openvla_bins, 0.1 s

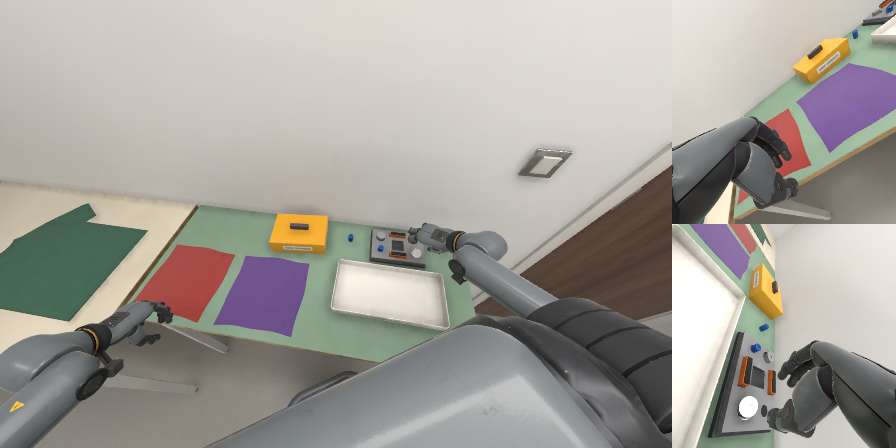R 286 67 743, 13 26 96, -81 -53 25, 41, tips 17 18 123, 26 76 125, 6 76 125, -13 40 66. L -448 264 570, 0 63 77, -7 77 -63, 24, tips 17 -26 123, 25 -67 124, 6 -67 124, -13 -41 66. Base. Camera 739, 0 -63 -78

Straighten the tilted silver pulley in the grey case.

128 135 137 131 129 126 109 128 128 128 128 128 128 128 128 128 128 128 128 128 128 128 128 128 128 66 128 128 128 128 128 128 128 128 128 128 128 128 128 128 128
